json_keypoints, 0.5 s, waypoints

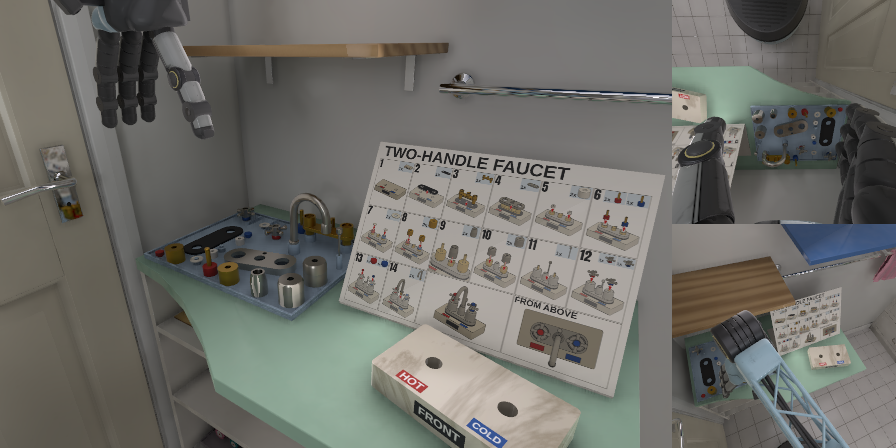R 565 157 1161, 0 0 -100, 0 100 0, 152, tips 0 -92 176, 30 90 178, 0 90 178, -30 90 178. Camera 249 -393 1250, 72 56 -40, 61 -79 -1
{"arm": {"points": [565.4, 157.1, 1280.7, 565.4, 71.0, 1160.7, 565.3, 243.3, 1160.7], "thumb": [0.0, -92.4, 176.0], "index": [30.3, 90.2, 178.2], "middle": [0.0, 90.2, 178.2], "ring": [-30.3, 90.2, 178.2]}}

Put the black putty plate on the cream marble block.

{"arm": {"points": [569.3, 162.1, 1282.9, 569.4, 82.8, 1162.9, 569.1, 241.4, 1162.9], "thumb": [0.0, -80.8, 176.3], "index": [30.3, 78.5, 178.4], "middle": [0.0, 78.5, 178.4], "ring": [-30.3, 78.5, 178.4]}}
